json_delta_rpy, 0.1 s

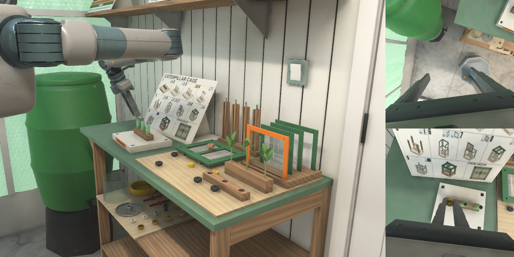R 645 -38 123, 38 -18 -91, -43 -90 0, 21. L 397 420 338, 0 0 -100, 0 -100 0, 128. Base. Camera -484 -1012 456, 83 50 -26, 52 -86 0

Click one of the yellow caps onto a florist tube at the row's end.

{"right": {"grip": 0.00}}
